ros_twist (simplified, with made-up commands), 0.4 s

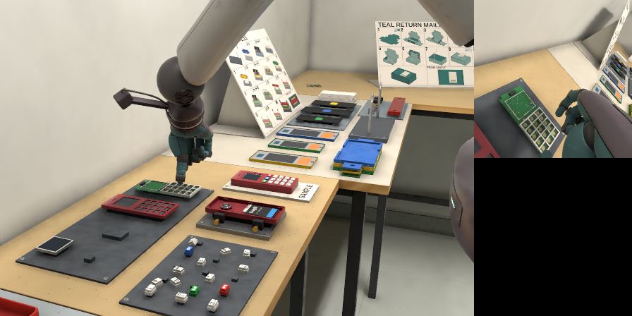R 626 -122 43, 1 -1 -100, 34 -94 1, 35, tips 15 12 111, 15 81 112, 6 44 74, -10 41 66, -21 40 59. Base. Camera 195 695 385, 35 -88 -31, -93 -37 1

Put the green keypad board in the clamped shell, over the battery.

twist: {linear: {x: 0.048, y: -0.012, z: -0.043}, angular: {x: 0.00, y: 0.02, z: -0.48}}
gripper: {position: 0.035}
thumb: {thumb_x: 0.000, thumb_y: 0.000, thumb_z: 0.000}
index: {index_x: 0.000, index_y: 0.000, index_z: 0.000}
middle: {middle_x: 0.000, middle_y: 0.000, middle_z: 0.000}
ring: {ring_x: 0.000, ring_y: 0.000, ring_z: 0.000}
little: {little_x: 0.000, little_y: 0.000, little_z: 0.000}
cmd_vel: {linear: {x: 0.000, y: 0.000}, angular: {z: 0.000}}
